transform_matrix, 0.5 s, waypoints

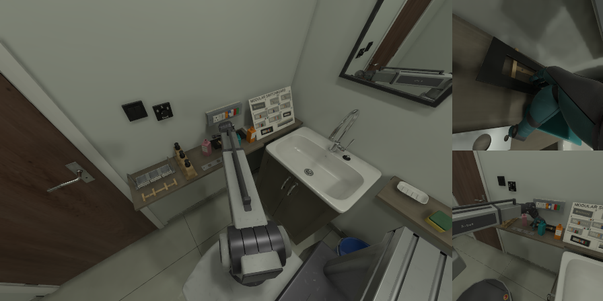R 614 -370 25, -25 -8 -97, 81 -56 -16, 93, tips 15 -14 120, 21 108 117, 4 109 120, -12 110 117, -28 105 96. Base. Camera 17 120 770, 55 -43 -72, -62 -79 0
matrix: 0.525 0.815 -0.246 0.614 0.827 -0.556 -0.078 -0.370 -0.200 -0.163 -0.966 0.025; gripper: 0.093; thumb: 0.015 -0.014 0.120; index: 0.021 0.108 0.117; middle: 0.004 0.109 0.120; ring: -0.012 0.110 0.117; little: -0.028 0.105 0.096
base: 0.000 0.000 0.000

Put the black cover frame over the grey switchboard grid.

matrix: 0.470 0.854 -0.222 0.629 0.867 -0.494 -0.067 -0.370 -0.167 -0.161 -0.973 0.053; index: 0.022 0.107 0.116; middle: 0.003 0.109 0.120
